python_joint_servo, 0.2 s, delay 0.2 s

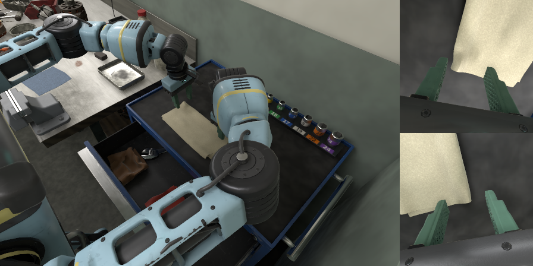R joints 110 16 -107 68 98 -75 -40, 586 -101 189, 10 0 -100, 99 3 10, 50. L joints 103 20 -96 74 88 -81 -35, 572 105 189, 10 -1 -100, -100 -1 -10, 50. Torso joints 496. Base. Camera 188 -381 761, 44 45 -78, 73 -69 1
right.servo_j([1.912, 0.274, -1.867, 1.187, 1.705, -1.308, -0.707])
right.gripper.move(0.050)
left.servo_j([1.806, 0.345, -1.669, 1.285, 1.534, -1.419, -0.611])
left.gripper.move(0.050)
torso.move(0.496)
base.move(0.000, 0.000, 0.000)

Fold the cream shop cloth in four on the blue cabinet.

right.servo_j([1.907, 0.245, -1.839, 1.135, 1.733, -1.354, -0.896])
right.gripper.move(0.047)
left.servo_j([1.819, 0.386, -1.665, 1.367, 1.561, -1.399, -0.414])
left.gripper.move(0.048)
